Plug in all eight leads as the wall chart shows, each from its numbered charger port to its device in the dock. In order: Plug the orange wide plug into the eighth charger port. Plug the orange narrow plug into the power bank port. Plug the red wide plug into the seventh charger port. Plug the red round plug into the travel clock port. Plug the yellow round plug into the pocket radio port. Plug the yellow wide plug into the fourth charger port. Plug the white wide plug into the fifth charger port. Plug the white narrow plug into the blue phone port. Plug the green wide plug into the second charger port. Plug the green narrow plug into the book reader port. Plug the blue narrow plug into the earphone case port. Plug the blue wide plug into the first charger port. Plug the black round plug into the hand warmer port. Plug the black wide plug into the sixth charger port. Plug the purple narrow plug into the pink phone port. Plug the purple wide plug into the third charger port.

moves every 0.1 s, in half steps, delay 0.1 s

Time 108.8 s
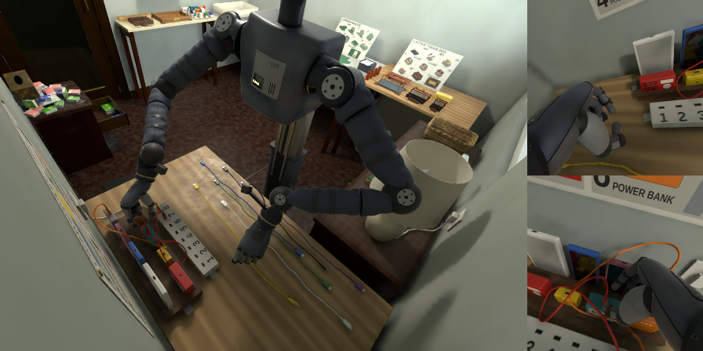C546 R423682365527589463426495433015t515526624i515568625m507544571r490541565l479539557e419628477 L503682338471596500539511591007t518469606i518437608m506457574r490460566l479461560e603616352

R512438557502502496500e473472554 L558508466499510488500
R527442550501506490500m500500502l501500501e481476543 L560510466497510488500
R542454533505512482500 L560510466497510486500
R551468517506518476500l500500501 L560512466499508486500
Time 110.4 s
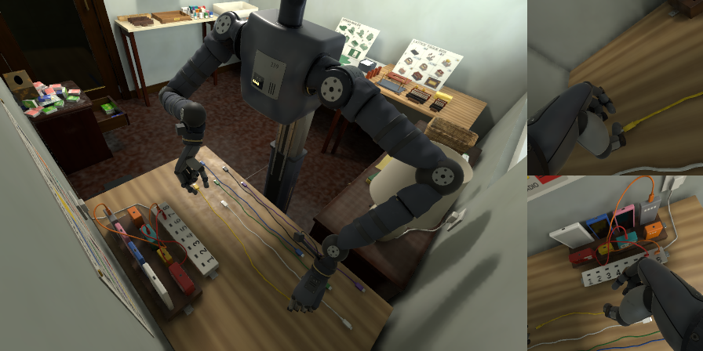C546 R469653379558566452420558482015t515526624i515568625m506543574r490540566l478539560e427635474 L550703313499600501558500582007t517469606i518437608m506456574r490460566l479461560e615595352

R544484503505516482500 L510510495
R530490502503510486500
R516494501
L500498500
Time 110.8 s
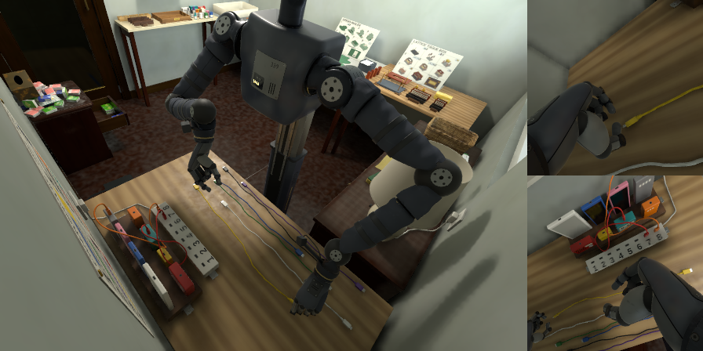C546 R478650379561560448427568493015t515526624i515568625m506543574r490540566l478539560e433639470 L551705313500600501558499581007t518469606i518437608m506456574r490460566l479461560e615596352

hold
hold
L496522506
L493542510498500500500e486536503
L491546511
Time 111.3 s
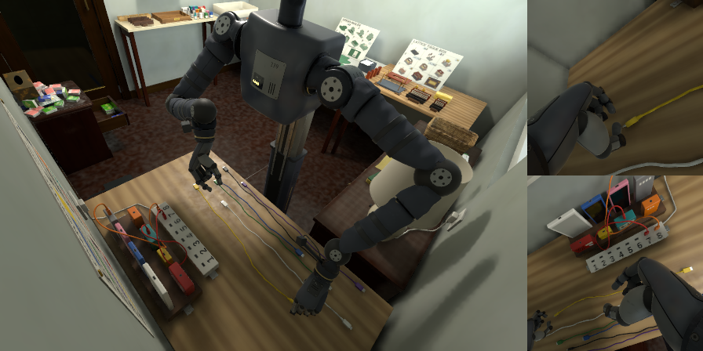C546 R478650379561560448427568492015t515526624i515568625m506543574r490540566l478539560e433639469 L551706313500600500558500581007t518469606i518437608m506456574r490460566l479461560e615598352

L492534505
L496528506
L498522504
L500512502
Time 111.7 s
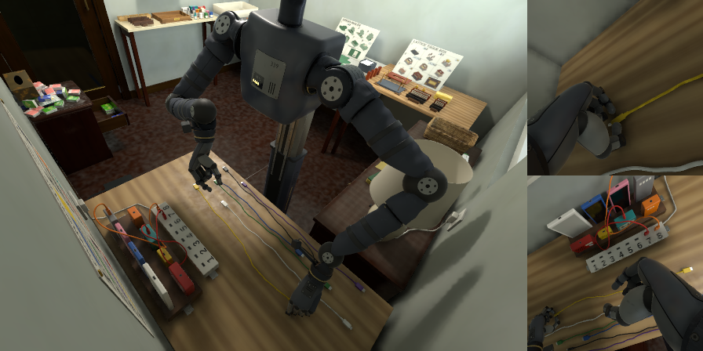C546 R478650379561560448427568492015t515526624i515568625m506543574r490540566l478539560e433639470 L550714314500600500558500581007t518469606i518437608m506456574r490460566l479461560e612605353

L500504500
hold
hold
Lt500496500i500504500
Lt500495500
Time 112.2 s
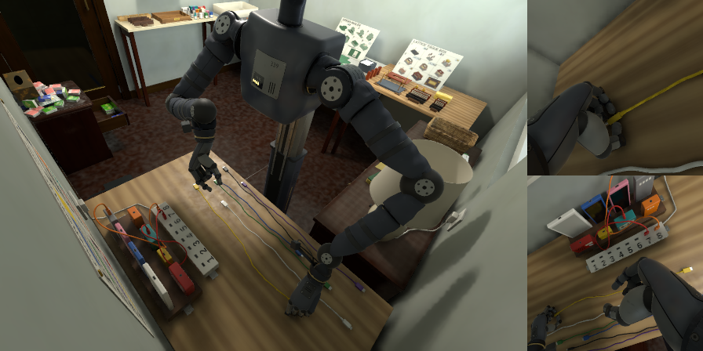C546 R478650380561560448427568492015t515526624i515568625m506543574r490540566l478539560e433639470 L550716315500600500558500581007t518469606i518437607m506456574r490460566l479461560e612606354

Li500504500
Li500504501
Li500504501
Lt500498500i501505500
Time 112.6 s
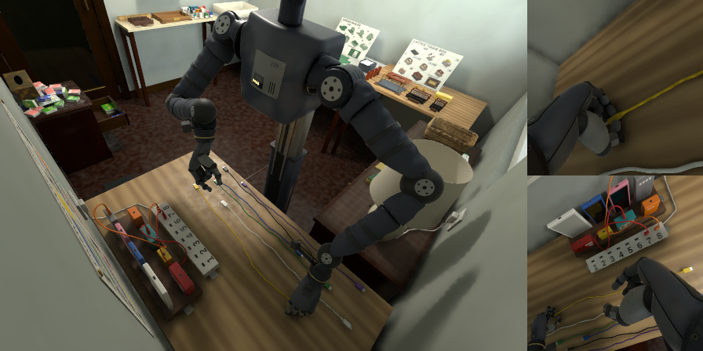C546 R478650380561560448427568492015t515526624i515568625m506543574r490540566l478539560e433639470 L550716314500600500558500581000t517464606i518442608m506456574r490460566l479461560e612606354

Lt500501499i500501499r500500499l500500499
Lt501498498i501502498m500500498r500500498l500500498
Lt501495497i501504497m500500497r500500497l501500497
Lm500500497r500500497
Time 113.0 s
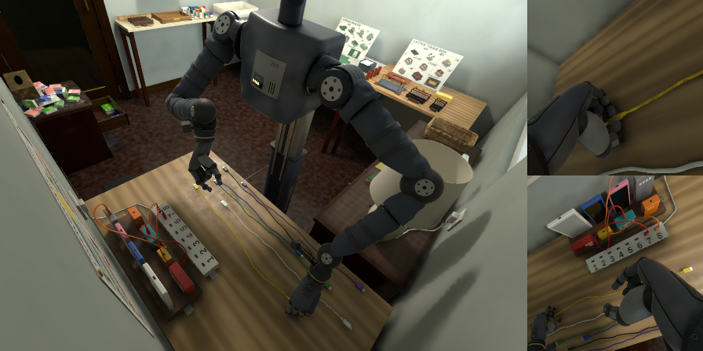C546 R478650379561560448427568492015t515526624i515568625m506543574r490540566l478539560e433639470 L550716315500600500558500581000t518465606i519443607m506456573r490460565l479461559e612606354

Lt500495498i500505498m500500497r500500497l501499497
Lm500500497r500500497
Lm500500497r500500497l500500498
Li501505498m500500497r500500497l500500498
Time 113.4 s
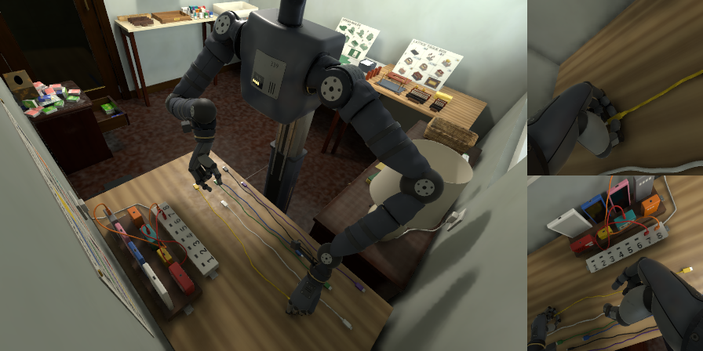C546 R478650380561560448427568492015t515526624i515568625m506543574r490540566l478539560e433639470 L550716315500600500558500581000t518464605i519444607m506456569r490460561l479460555e612606354

L500498500t501495498m500500497l500500498
L498478502500498502500m500500497r500499497l500499498
L492454507500496504500
L483428513501492510500i501506498m500499497l500499498
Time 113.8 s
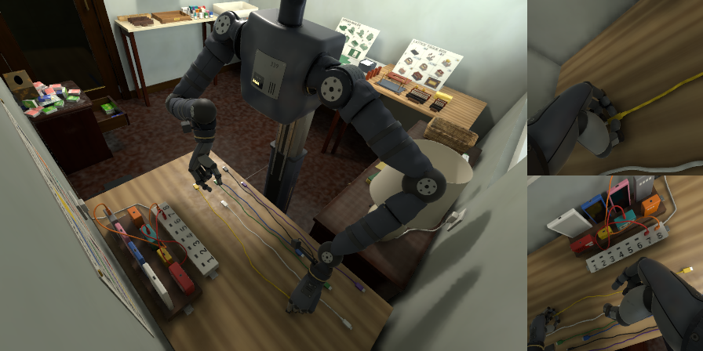C546 R478650379561560448427568492015t515526624i515568625m506543574r490540566l478539560e433639470 L549713315499600500557501582000t518463606i519444607m507456565r490459558l479460553e612605353

L473412524503488518500r499499499
L462408535506484524500
L451416543506482526500
L437436554506480528500t500494497i501506496r500498499l500499500
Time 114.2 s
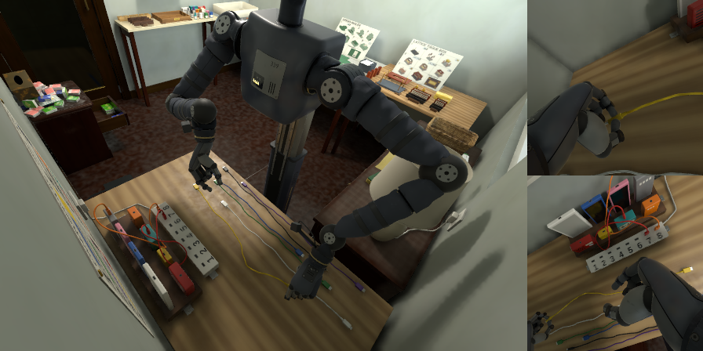C546 R478650379561560448427568492015t515526624i515568625m506543574r490540566l478539560e433639470 L542695321486599501549506587000t518464606i519445608m507455563r490458557l478459551e617593353

L426454563506478530500
R506502494 L418466567506478530500
R511504489 L418470569504478530500e486558507
R515506485 L418472569504478530500
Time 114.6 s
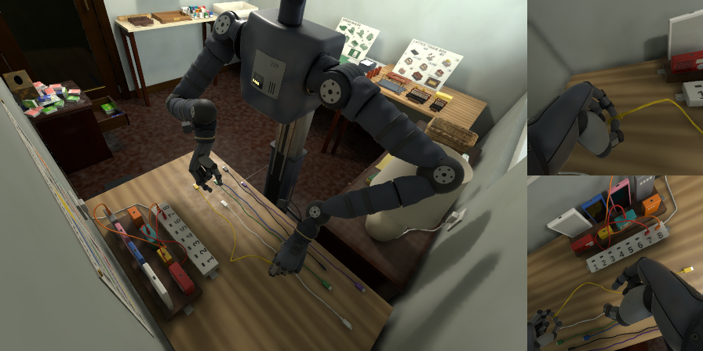C546 R479650379561560448427568492015t515526624i515568625m506543574r490540566l478539560e434639469 L526685334465594501532512594000t517463606i519445608m507455563r490457556l478458551e617596354

R517508481 L418472569506480530500
R517508481e509498479 L418472571506480528500
R517506483 L418472569504478528500
R513506485 L420474569504478528500
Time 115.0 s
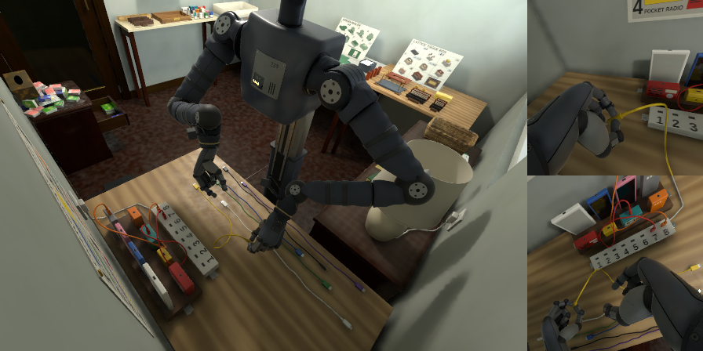C546 R483652375561560449427568492015t515526624i515568625m506543574r490540566l478539560e436640465 L507678348446584496515513598000t517463606i519445608m507455563r490457556l478458551e612613357

R513504487 L424474565506480528500e451596549
R509504489 L439480554503486522500e455574541
R507504491 L458486537501490516500
L479494517
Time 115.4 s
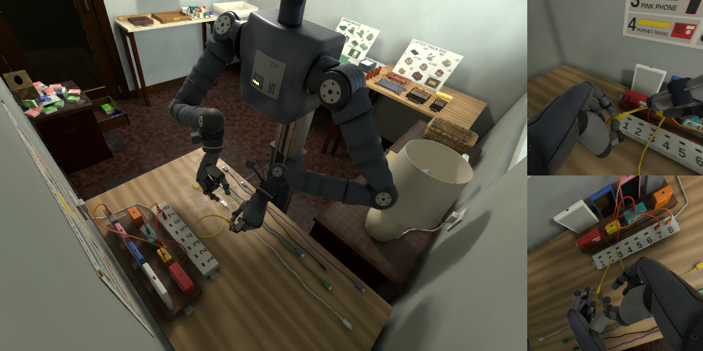C546 R485653372561560448427568492015t515526624i515568625m506543574r490540566l478539560e438640462 L492673360433574491499512599000t517463606i519445608m507455563r490457556l478458551e602632367

L494498506t501494498
hold
L500500500
hold
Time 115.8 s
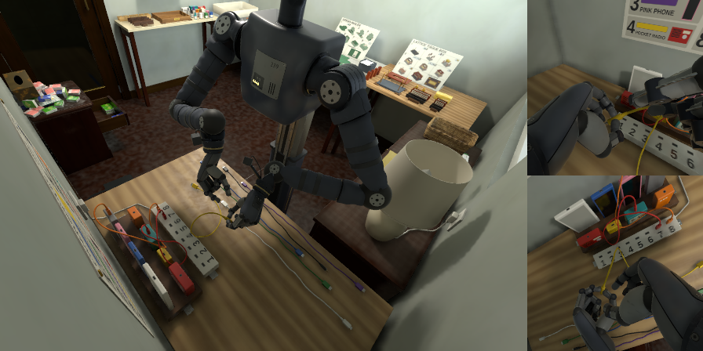C546 R485653372561560448427568492015t515526624i515568625m506543574r490540566l478539560e438640462 L491673361432572490498512599000t518463606i519445608m507455563r490457556l478458551e600636370

hold
R504514496500502496500
R509530491499502490500
R519542487499502488500
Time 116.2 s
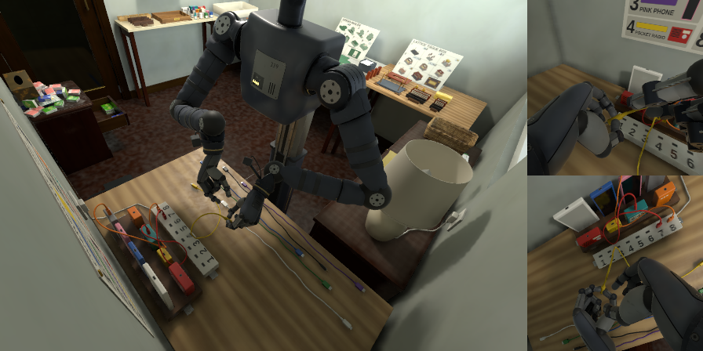C546 R486655371562559448428569493015t515526624i515568625m506543574r490540566l478539560e439640462 L491673361432572490498512599000t518463606i519445608m507455563r490457556l478458551e600636370

R521546485499502490500
R505544488497502490500
R485538491497502490500e497504522
R479528489e493498512
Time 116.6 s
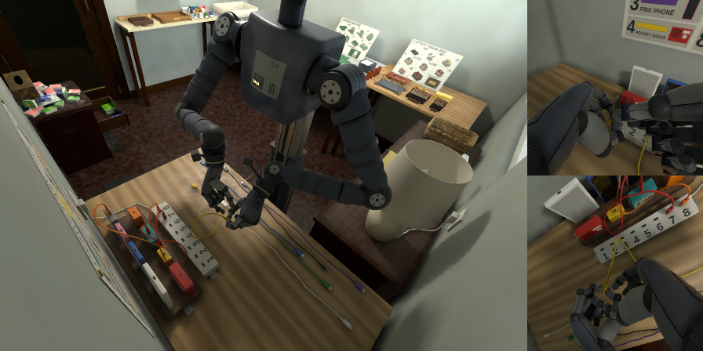C546 R488664368566553447434575493015t515526624i515568625m506543574r490540566l478539560e443644465 L491673361432572490498512599000t518463606i519445608m507455563r490457556l478458551e600636370

R485518487500500498500e496498498
R495508484
R499502486
hold
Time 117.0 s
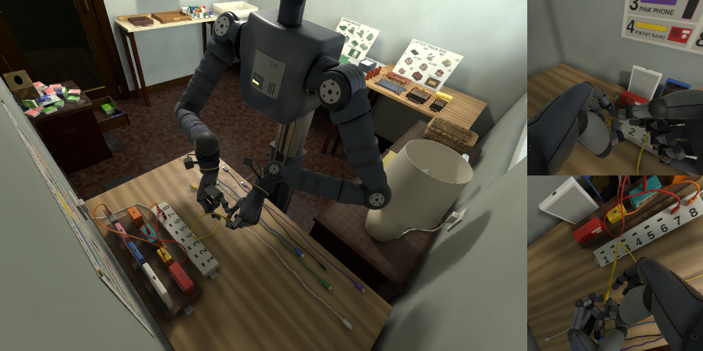C546 R486667365567552447435576493015t515526624i515568625m506543574r490540566l478539560e442644466 L491673361432572490498512599000t518463606i519445608m507455563r490457556l478458551e600636370

hold
hold
hold
R500500500
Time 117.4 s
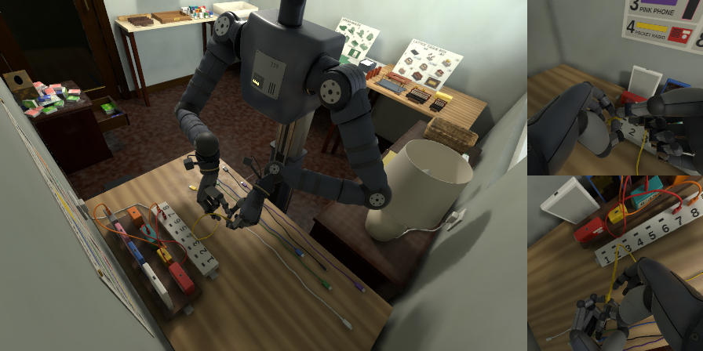C546 R486667365567552447435576493015t515526624i515568625m506543574r490540566l478539560e442643465 L491673361432572490498512599000t518463606i519445608m507455563r490457556l478458551e600636370

Rt500502500i500497500
R502500496t500504500i500495500
R504500494500500502500t500504500i500495500
R503500492500502504500t500504500i500494500
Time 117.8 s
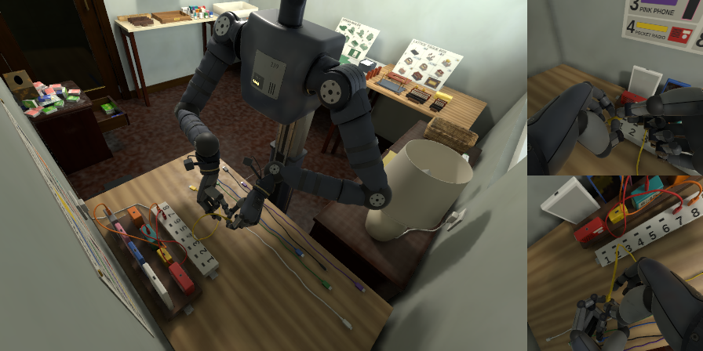C546 R486667364567552447435576493011t515528624i515565626m506543574r490540566l478539560e442643465 L491673361432572490498512599000t518463606i519445608m507455563r490457556l478458551e600636370

R504500494498502504500t500504500i501494500
Ri501494500
R500498498500500502500t500504500i501494500
Ri500494500
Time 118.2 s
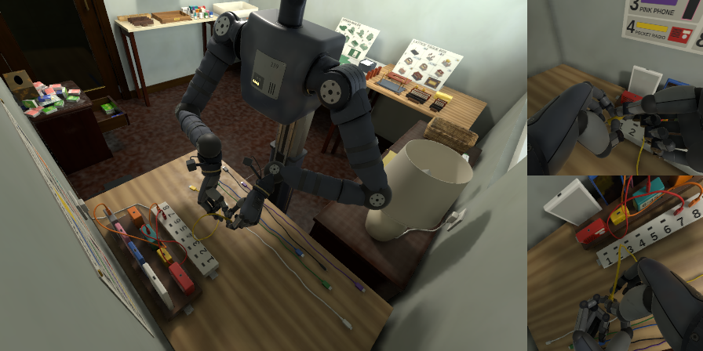C546 R487668363565553446433574493003t515533624i516558626m506544574r490540566l478539560e443643463 L491673361432572490498512599000t518463606i519445608m507455563r490457556l478458551e600636370

R500500500t499504500i500494499
Rt500504500i500498499
Rt500504500 Lt501495498
Rt500503499i501494499m500500499
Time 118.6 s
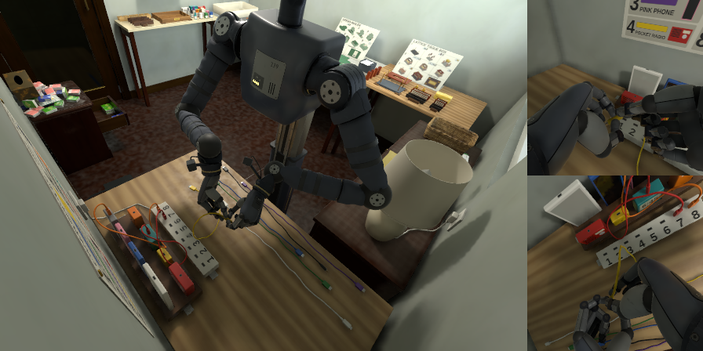C546 R486668363565554446433574493000t515536625i516555626m506544574r490540566l478539560e443643463 L491673361432572490498512599000t518463606i519444608m507455563r490457556l478458551e600636370

Rt501506497i502489497m500500497r500500498l501501498
Rt501509497i503486496r500500497
Rt501510497m500500497r500500497l501500497
Rm500500497r500500497l501500498
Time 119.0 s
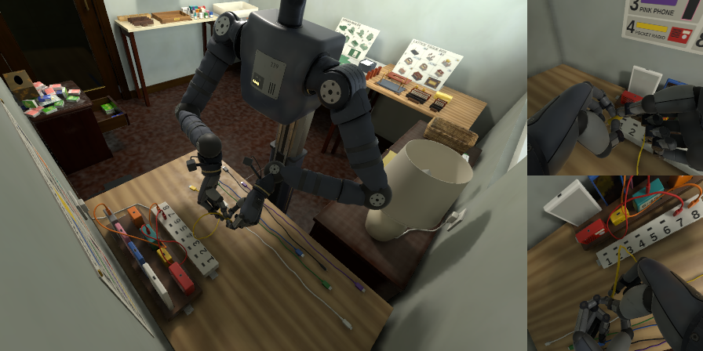C546 R486668363565554446433574493000t515536624i518552626m506544572r490541564l479540558e443643463 L491673361432572490498512599000t518464606i519445608m507455563r490457556l478458551e600636370

Ri500488496m500500497r500500497l500500498
Rm500500497r500500497l500500498
hold
Rt501511497m500500497r500501497l500501498
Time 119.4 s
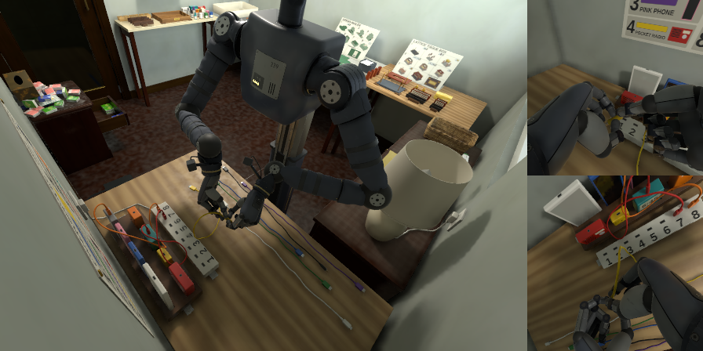C546 R486668363565554446433574493000t515536624i517552626m506544568r490540560l479540555e443643463 L491673361432572490498512599000t518464606i519445608m507455563r490457556l478458551e600636370

hold
Rm500500497r500501497l500501498 Lt501496499
Lt501498500i501503499
Lt500501500i500499500
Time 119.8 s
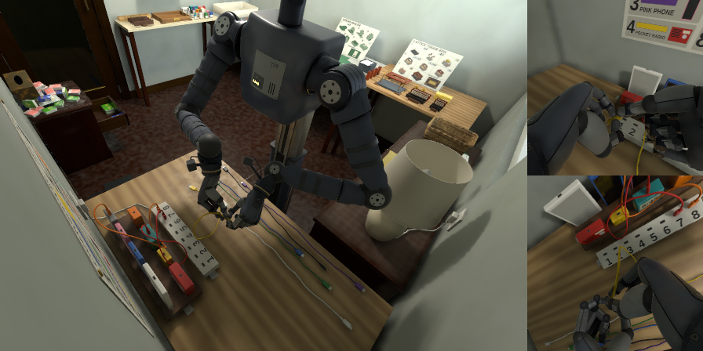C546 R486668363565554446433574493000t515536624i516552626m506544564r490541557l478541552e443643463 L491673361432572490498512599000t518464606i519445608m507455563r490457556l478458551e600636370

Rm500501499r499501499l500501499 Lt500502500i500498500
Lt500503500i499497500
Lt500504500i499496500
Lt500507499i499491500m500501504r500502503l501502502
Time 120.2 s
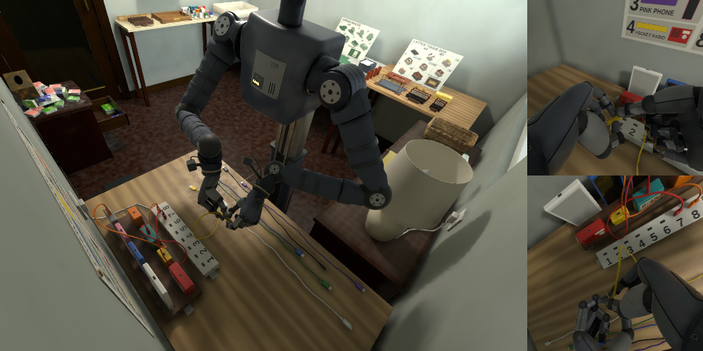C546 R487668363565554446433574493000t515536624i516552626m506545563r490542556l478542551e443643463 L491673361432572490498512599003t517467606i518442608m507455563r490457556l478458551e600636370

Lt500507500m500502507r500501503l500501503
Lt500503500m500502507r500502506l501502506
Lm500500506r500500504l500500504
Lm500499504r500500502l500500502
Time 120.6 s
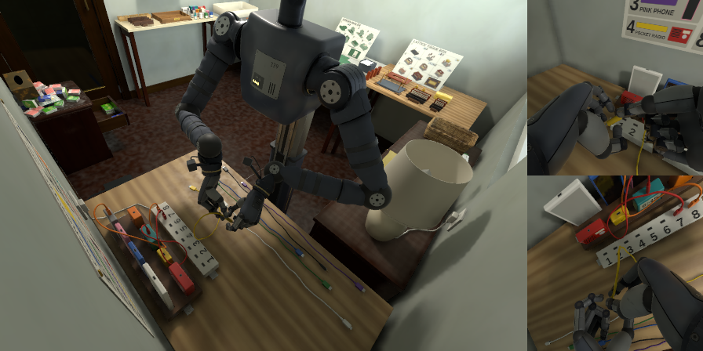C546 R487668363565554446433574493000t515536624i516552626m506545563r489542556l478542551e443643463 L491673361432572490498512599013t517473606i517434608m507458570r490459561l479460556e600636370

Lm500499503r500500502l500500502
hold
R486494503 L512504499r500500502
R472490506 L524512498r500500502l501500501
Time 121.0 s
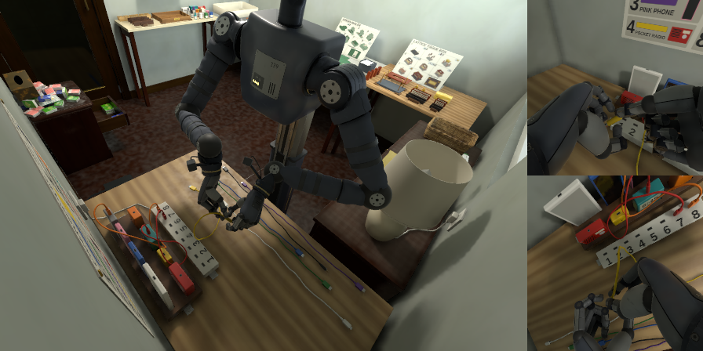C546 R486668363565554446433574493000t515536624i516552626m506545563r489542556l478542551e443643463 L491673361432572490498512599013t517473606i517433608m507456574r490459564l478460558e600636370

R470492500499494508500 L531514486500502498500
R479496489495486518500 L530512466500502496500r500501501
R483500479494480524500 L525508452497506492500r500501501l500501501
R482502473494478526500 L518504445497508490500
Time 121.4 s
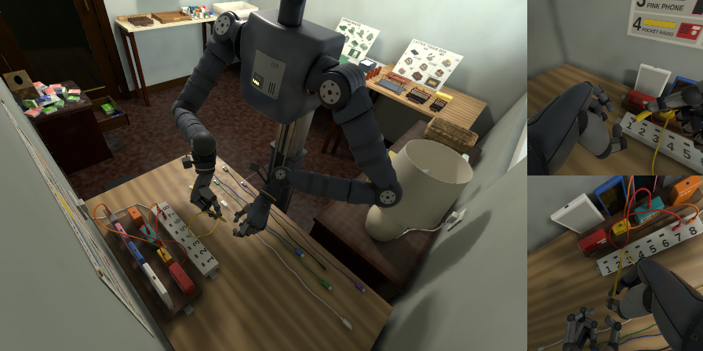C546 R481666362563558449428568487000t515536624i517552626m506545563r489542556l478542551e440641463 L497675357433574491499512599013t517473606i517433608m507456574r490459565l479460559e605631368

R480504469494478528500 L514502441497508488500e510454461
R480504467494478528500 L512500441497508488500e506454464
R480504465494480528500 L510500443497508490500e506458470
R480502465494480528500 L512500443497508490500
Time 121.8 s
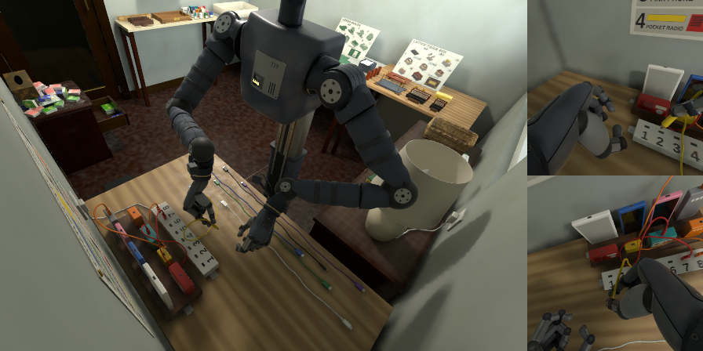C546 R476667356558568456419551472000t515536624i517552626m506545563r489542556l478542551e437637458 L500676344439579493507514599013t517473606i517433608m507456574r490460566l479461560e608622360

R480504465494478528500 L512502443497508490500
R478504465494478528500e488474475 L512502443497508488500
R480504465492478529500e490474475 L510500443495508490500
R478504463492480529500e494476474 L510500445495508490500
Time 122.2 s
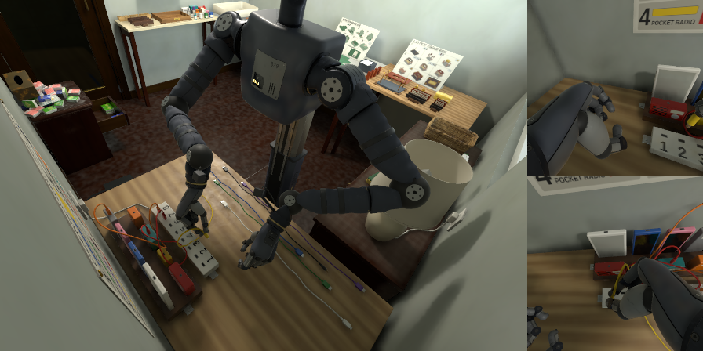C546 R472669348550578461416532456000t515536624i517552626m506545563r489542556l478542551e435632452 L503677332445583495514515598013t517473606i517433608m507456574r490460566l479461560e609614355

R471508452494480528500 L511500453497508490500
R460510436494478528500 L509500459497506492500
R458512433492478529500 L508500467498504494500
R460516436492480529500 L504500476500502496500
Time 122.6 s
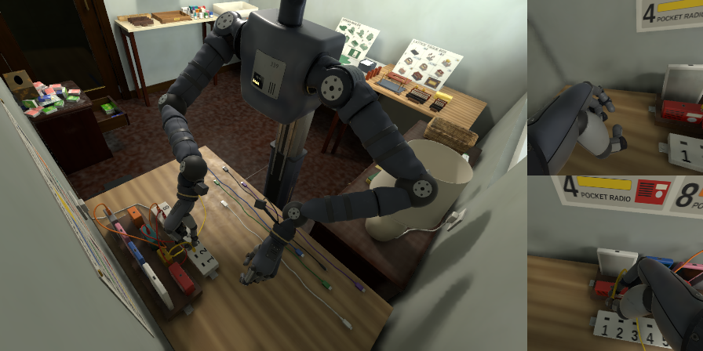C546 R465671337539585464420512442000t515536624i517552626m506545563r489542556l478542551e436626445 L506677323450586496520516597013t517473606i517433608m507456574r490460566l479461560e609609353

R469524450495484522500 L501500488500502498500
R478532465497490514500e514482471
R489544483497494508500e509486479
R496546494496498506500e511498489
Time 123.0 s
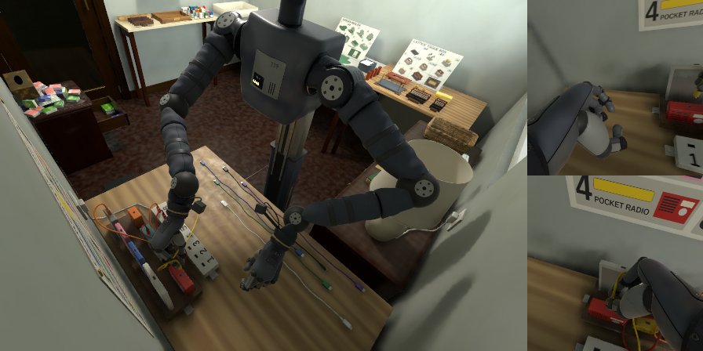C546 R458677327530589465426499433000t515536624i517552626m506545563r489542556l478542551e439622438 L506677320451587496521516596013t517473606i517433608m507456574r490460566l479461560e609608352

R500534500
R500514502500500500500
hold
hold
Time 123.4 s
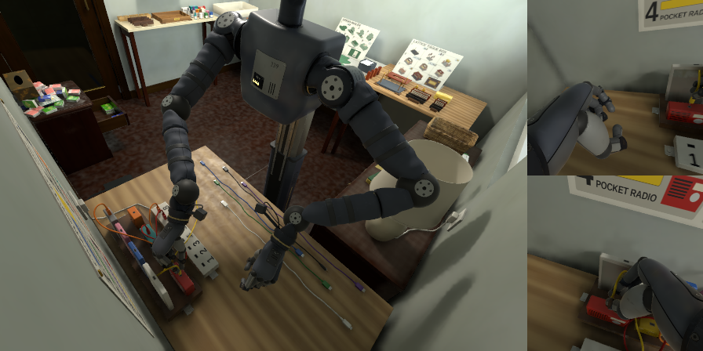C546 R458683327529589465426497432000t515536624i517552626m506545563r489542556l478542551e441622436 L506677320451587496521516596013t517473606i517433608m507456574r490460566l479461560e609608352

R498504502498500500500
R498508502496502500500
R498510502496502500500
R500510500
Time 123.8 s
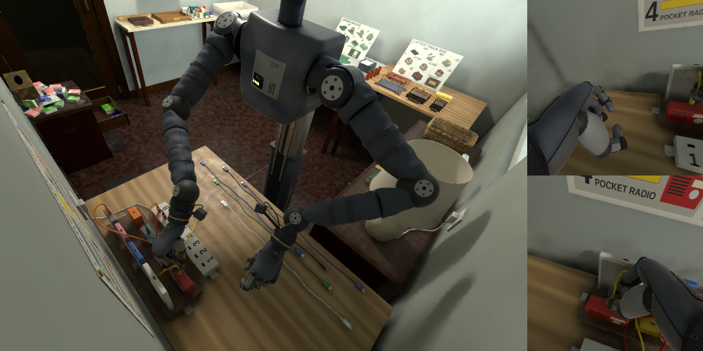C546 R458684327528589463426496433000t515536624i517552626m506545563r489542556l478542551e441623437 L506677320451587496521516596013t517473606i517433608m507456574r490460566l479461560e609608352

R500510500
R500508500
R500508502
R498510502
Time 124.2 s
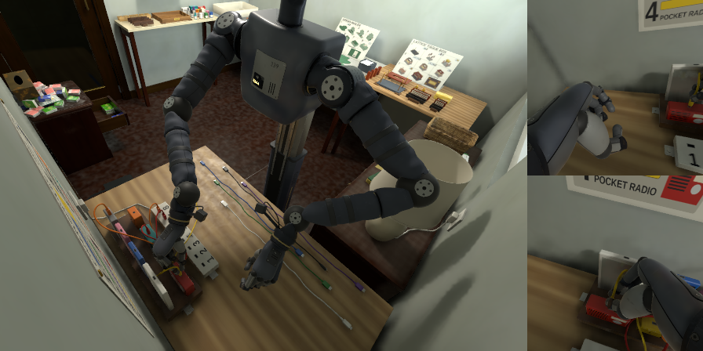C546 R458685327528588463426495433000t515536624i517552626m506545563r489542556l478542551e442624437 L506677320451587496521516596013t517473606i517433608m507456574r490460566l479461560e609608352

R498510502 L500500500
hold
hold
hold
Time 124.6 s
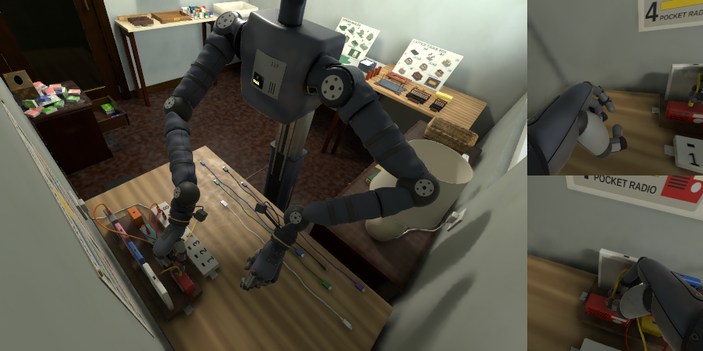C546 R458686327528588462426495433000t515536625i517552626m506545563r489542556l478542551e442624437 L506677320451587496521516596013t517473606i517433608m507456574r490460566l479461560e609608352

hold
hold
hold
R498512502
